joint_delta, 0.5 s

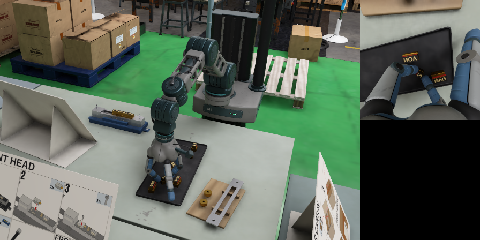R joints -9 18 45 76 0 60 50, 695 -44 882, 0 0 -100, 53 -85 0, 18, tips 0 -19 157, 124 0 138, 0 19 157, -124 0 138. Torso joints 583. Base. Camera 1657 306 1703, -83 -26 -50, -32 95 4

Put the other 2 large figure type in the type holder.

R500500500500500500500482t500508497i498500502m500490496r502500502 B500500500
